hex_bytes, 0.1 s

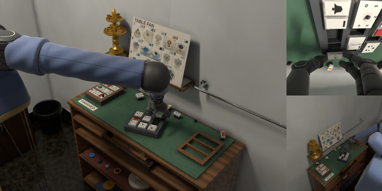R 82 1159 1507, 8 86 51, -91 -15 39, 36, tips 0 -30 177, 15 32 179, -15 25 177. Base. Camera 1238, -1 56 83, 100 1 0

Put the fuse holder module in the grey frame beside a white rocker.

800800800800800800C448007E6800800827800800800800800800800
